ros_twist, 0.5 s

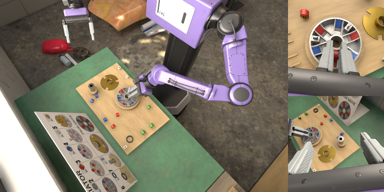R 510 -210 1068, 48 64 -59, 80 -60 0, 94. L 475 57 842, 52 -40 -76, -62 -79 0, 15. Base. Camera 791 377 1714, -36 -27 -89, -67 74 5

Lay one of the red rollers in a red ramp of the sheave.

right_twist: {linear: {x: 0.000, y: 0.000, z: 0.000}, angular: {x: 0.00, y: 0.00, z: 0.00}}
right_gripper: {position: 0.094}
left_twist: {linear: {x: -0.001, y: 0.001, z: -0.001}, angular: {x: 0.00, y: 0.00, z: 0.00}}
left_gripper: {position: 0.030}
cmd_vel: {linear: {x: 0.000, y: 0.000}, angular: {z: 0.000}}
